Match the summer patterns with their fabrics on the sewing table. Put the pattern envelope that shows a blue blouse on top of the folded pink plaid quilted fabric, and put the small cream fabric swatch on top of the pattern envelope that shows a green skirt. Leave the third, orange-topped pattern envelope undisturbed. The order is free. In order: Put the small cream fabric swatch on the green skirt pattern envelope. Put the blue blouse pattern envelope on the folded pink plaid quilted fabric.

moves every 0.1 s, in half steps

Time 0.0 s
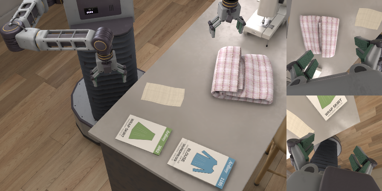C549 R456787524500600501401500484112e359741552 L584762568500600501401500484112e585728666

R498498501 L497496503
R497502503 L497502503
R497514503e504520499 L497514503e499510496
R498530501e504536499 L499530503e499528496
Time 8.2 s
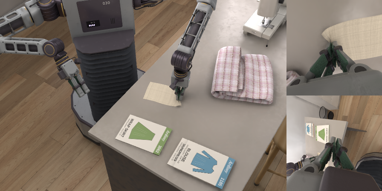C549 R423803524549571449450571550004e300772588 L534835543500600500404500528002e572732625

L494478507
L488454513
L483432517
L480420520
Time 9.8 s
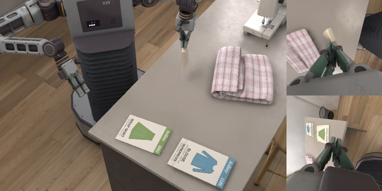C549 R423803524549571449450571550004e300772588 L542781579499600499404500528002e585750666

L509482518
hold
hold
hold
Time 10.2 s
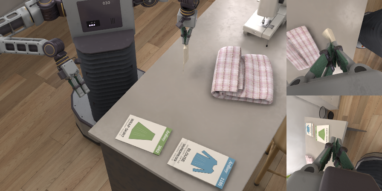C549 R423803524549571449450571550004e301772587 L543779581500600500404500528002e585752666

hold
hold
L497498503
hold
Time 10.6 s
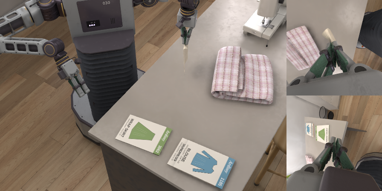C549 R423803524549571449450571550004e301772587 L543779581500600500404500528002e585752666

hold
hold
L499496503
hold
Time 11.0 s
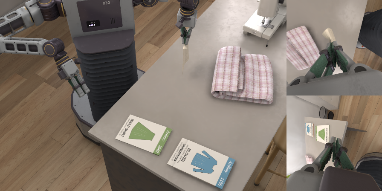C549 R423803524549571449450571550004e301772587 L543779581500600500404500528002e585752666

hold
hold
hold
L496504489488500502500
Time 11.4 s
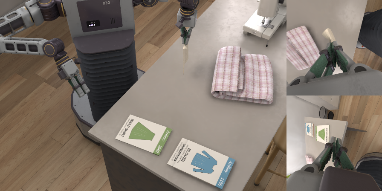C549 R423803524549571449450571550004e301772587 L543779581500600500404500528002e585752666

L495514474477500507500
L494522462469500509500
Re503500497 L495526453461500510500e502606499
L494526449457500512500
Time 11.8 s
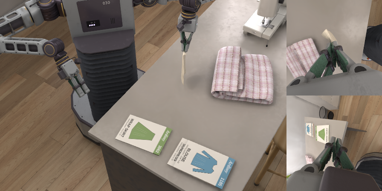C549 R423803524549571449450571550004e301772587 L542784571492596474404500528002e587770666

L494526449457500512500
L494526449457500512500
L493528447456500512500
L488524445457500512500
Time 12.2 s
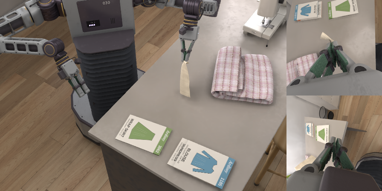C549 R423803524549571450450571550004e301772587 L540791559484582446404499528002e581796668

L476518443463500510500
L468510448474500505500
L470502464
L475496479
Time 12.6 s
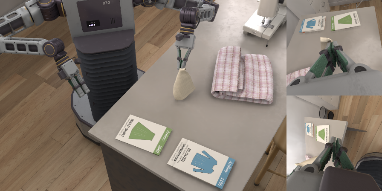C549 R423803524549571449450571550004e301772587 L535793549481573434404501528002e579802667

L477492485500500500500
L478494487502500499500
L480494486504500499500e522440485
L479494484e520434484
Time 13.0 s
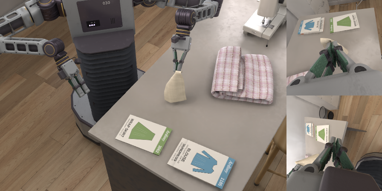C549 R423803524549571449450571550004e301772587 L530793545482574436404501528002e583792664

L479494484502502499500
L481494488503500501500
L486494490503500501500e507462485
L488494492e505472485
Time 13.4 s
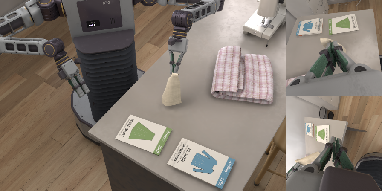C549 R423803524549571449450571550004e301772587 L526792542482576437404500528002e586781660

L489494493502500499500e505482485
L490496495e498504477
L491494493e493522471
L489498493502500499500e495530470
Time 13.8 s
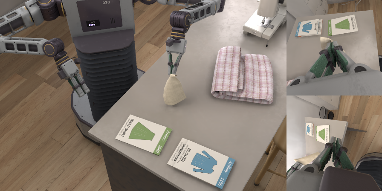C549 R423803524549571449450571550004e301771587 L524792540482577438404500528002e586780656

L486496492
L486494492
L486494492502500499500
L489494493
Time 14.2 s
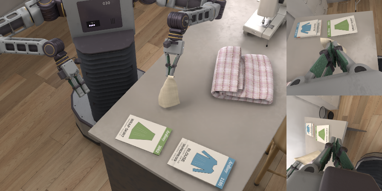C549 R423803524549571449450571550004e301772587 L522791537482577439404500528002e584785650

L486496492
L486496492502500499500
L488494492
L477494483504500499500
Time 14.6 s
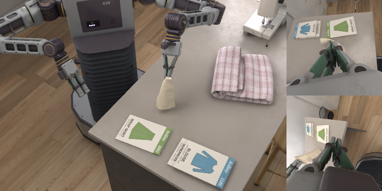C549 R423803524549571449450571550004e301772587 L519791535483578440404500528002e583789644

L458492469506500498500
L444490459507500497500
L438488455511500496500
L436488456517504494500
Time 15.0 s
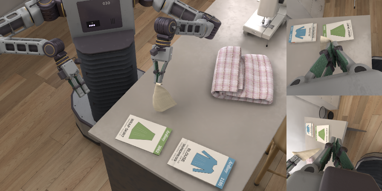C549 R423803524549571449450570550004e301772587 L509790527484582446404500528002e574795622

L434488456522506492500
L432488455526506488500
L429488454527508488500
L430488456527510488500
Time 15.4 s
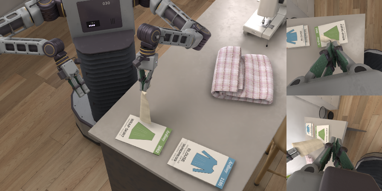C549 R423803524549571449450571550004e301772587 L492788515489594467406501535002e558790598

L428488456528510489500e416446418
L431488460528508489500e423428433
L439488463524506489500e430416445
L445490467522506490500e433422459
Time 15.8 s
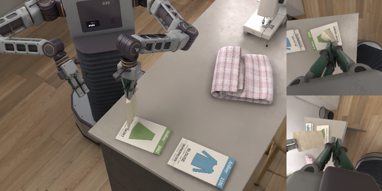C549 R423803524549571449450571550004e300772588 L477786505497599488409502540002e540775582

Re501502497 L452490469519506493500e431430464
L460492472516506496500e434442473
L474494482512504498500e452462486
L491494493e476484494
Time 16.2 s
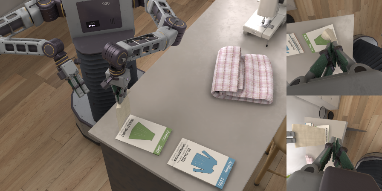C549 R423803524549571450450571551004e300772588 L469785500501600501410500544002e526762576

Le496494500
L503498503
hold
hold
